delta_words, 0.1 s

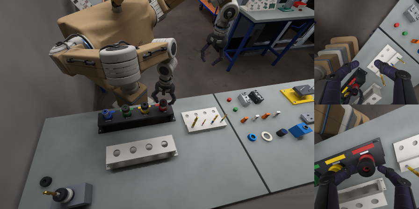R 45 586 447, -1 100 0, 98 1 -20, 50, tips 0 -34 146, 0 33 147. L 280 447 612, 0 100 0, 79 0 -61, 33, tips 0 25 146, 0 -25 147. Base. Camera 738, 2 81 59, 100 -2 0

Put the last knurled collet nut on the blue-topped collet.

R left 1 up 2 ccw 4 close 1t500499500i500501500 L right 0 open 1t500501500i500499500 B500500500
